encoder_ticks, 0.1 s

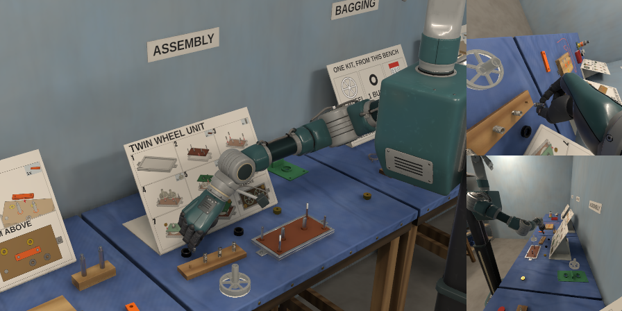R joints 56 1 -85 76 55 -44 -33, 487 266 82, 37 6 -93, -18 98 0, 0, tips 15 36 125, 16 58 125, 7 44 69, -10 41 61, -21 40 56. Torso joints 792. Base. Camera -433 1200 980, 58 -68 -45, -76 -65 1
2686,2057,1084,2909,2676,1551,1676,0,15,36,125,16,58,125,7,44,69,-10,41,61,-21,40,56,792,0,0,2048

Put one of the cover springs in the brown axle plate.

2681,2153,1097,3048,2626,1512,1754,0,16,41,123,16,53,124,6,44,69,-10,41,61,-21,40,56,792,0,0,2048
